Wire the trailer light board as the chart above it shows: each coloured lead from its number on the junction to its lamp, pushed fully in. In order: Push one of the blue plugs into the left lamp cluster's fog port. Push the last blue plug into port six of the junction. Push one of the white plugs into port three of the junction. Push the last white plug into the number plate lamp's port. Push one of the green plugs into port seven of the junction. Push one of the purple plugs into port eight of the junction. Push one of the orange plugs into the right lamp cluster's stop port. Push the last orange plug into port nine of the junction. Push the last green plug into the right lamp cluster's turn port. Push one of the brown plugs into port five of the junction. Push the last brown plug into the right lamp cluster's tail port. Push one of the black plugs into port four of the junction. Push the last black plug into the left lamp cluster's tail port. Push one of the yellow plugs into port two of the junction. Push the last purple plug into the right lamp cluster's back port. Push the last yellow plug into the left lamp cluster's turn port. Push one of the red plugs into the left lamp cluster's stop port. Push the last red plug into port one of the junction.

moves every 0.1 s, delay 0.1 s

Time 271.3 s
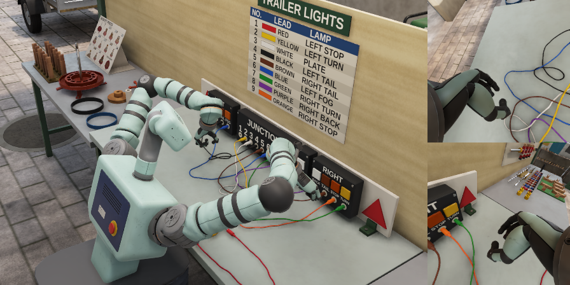C530 R578736576520589542564520426011t514523590i514556591m505536562e537684503 L497736656545586521589457484012t514478591i515443591m505464562e439683680

R495490474500497505500e496512476 L503504475499481499500
R497493485e500510488 L503504475499481500500
R498496493 L504504475499481500500e523504489
L504504475500482500500e522505489
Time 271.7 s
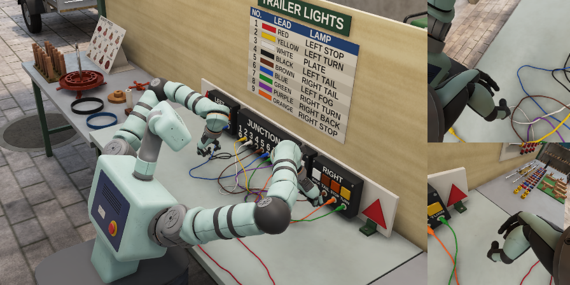C530 R576732565512589544566526429011t514523590i514556591m505536562e534688490 L498737646539586533590456508012t514478591i515443591m505464562e449686677

L503504475500482501500
L503504476499481502500
L503504476499481502500
L503505477499482503500
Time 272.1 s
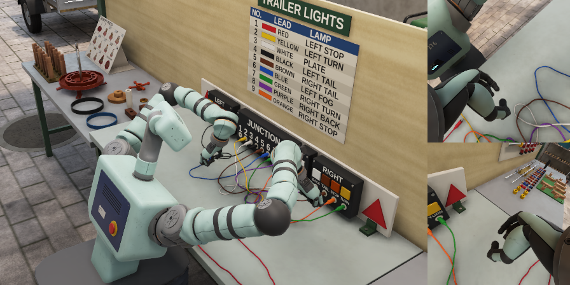C530 R576732563512589543566526429011t514523590i514556591m505536562e534689490 L500740634525587543583458536012t514478591i515443591m505464562e459688671

L503505477499482504500
L503505477499482503500
L503505478499482503500
L503506478498481504500
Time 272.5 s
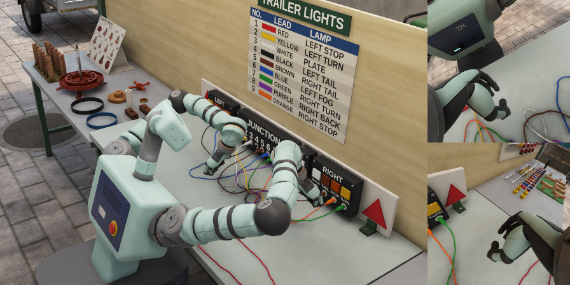C530 R576732563512589543566526429011t514523590i514556591m505536562e534689490 L502743623507588547572463559012t514478591i515443591m505464562e468694667

L504506478498481503500
L503505478498482503500
L503506478498482504500
L503506478497482504500
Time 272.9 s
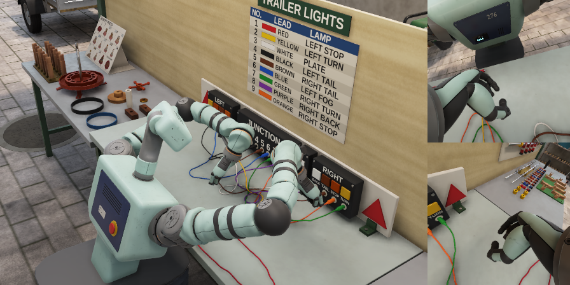C530 R576732564512589543566526429011t514523590i514556591m505536562e534689490 L503746613489589545554468578012t514478591i515443591m505464562e474701663

L503506479495482504500
L503507479494483504500
L503507480494483505500
L502507481493483505500
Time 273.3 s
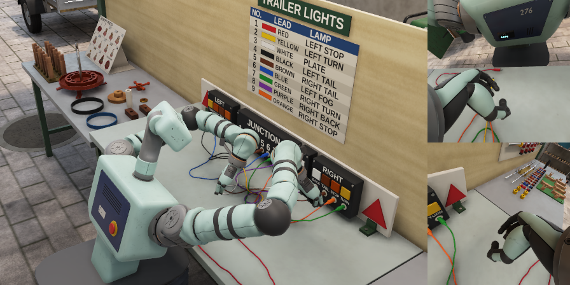C530 R576732563512589543566526429011t514523590i514556591m505536562e534689490 L505749603471590534533476591012t514478591i515443591m505464562e478709662

L502506481493483504500
L502506480494483504500
L502507481494482504500
L502508481493482504500
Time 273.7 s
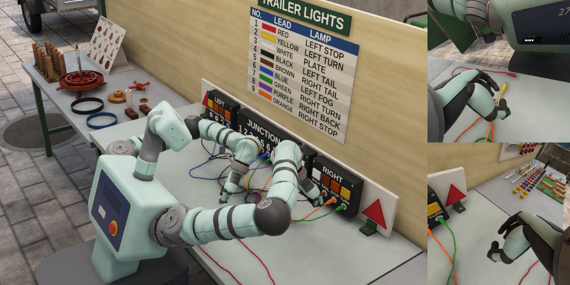C530 R576732564512589543566526429011t514523590i514556591m505536562e534689490 L506753593458589516509487599012t514478591i515443591m505464562e480719662

L501508482493483504500
L499510484494482504500
L496512486495482503500
L493514489496482502500
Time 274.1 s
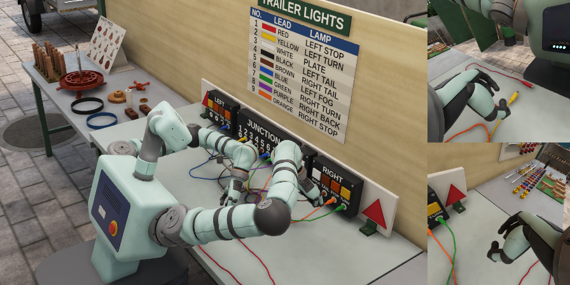C530 R576732563512589543566526429011t514523590i514556591m505536562e534689490 L507757585450587495482496598012t514478591i515443591m505464562e479729664

L491514493497484501500
L492512496498486500500
L493508497499490500500
R499498500 L495504499499494500500
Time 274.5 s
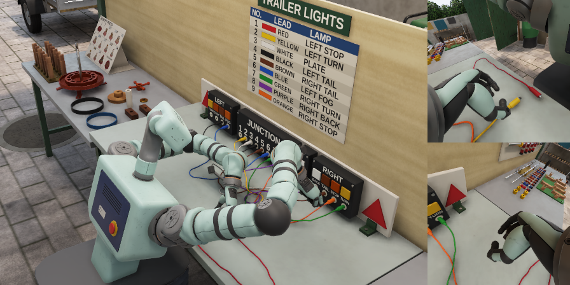C530 R576732564512589543566526429011t514523590i514556591m505536562e534689490 L504763581451585480461499592012t514478591i515443591m505464562e474737670

L497502500
hold
hold
hold
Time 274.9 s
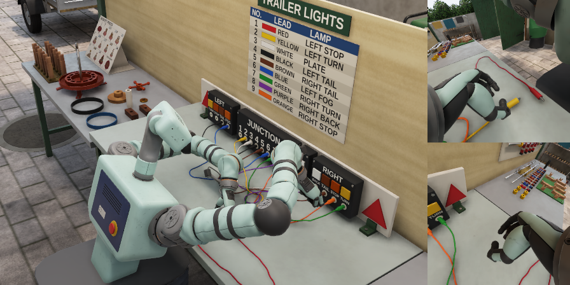C530 R576731564512589543566526429011t514523590i514556591m505536562e534689490 L503765580453585475454500589012t514478591i515443591m505464562e473739671

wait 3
R498498502
R498497502
hold
hold
